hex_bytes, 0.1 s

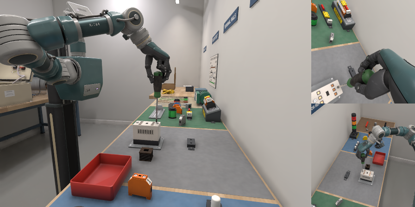R 7 37 678, 2 100 2, 90 -3 44, 24, tips 14 26 124, 23 63 124, 6 67 125, -10 43 56, -22 42 51. Base. Camera 302, 0 19 98, 100 0 0

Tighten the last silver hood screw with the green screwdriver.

7F97FE8008117E1A56E95800800800800800800800800800800800800800800800800800800
